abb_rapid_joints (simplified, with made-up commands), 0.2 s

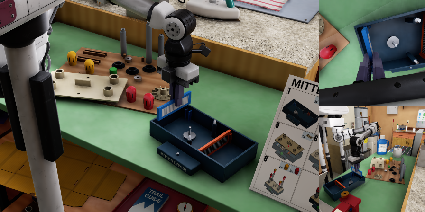R joints -27 106 94 123 78 78 -75, 572 -228 99, 0 0 -100, -34 -94 0, 6. Torso joints 611. Base. Camera -363 -627 768, 75 36 -56, 45 -90 2
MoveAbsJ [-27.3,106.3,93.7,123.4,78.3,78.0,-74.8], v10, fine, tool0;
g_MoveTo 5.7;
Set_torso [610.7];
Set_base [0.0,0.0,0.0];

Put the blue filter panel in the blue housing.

MoveAbsJ [-26.6,105.8,95.5,123.5,79.9,77.2,-75.9], v80, fine, tool0;
g_MoveTo 0.0;
Set_base [-0.1,0.0,0.0];
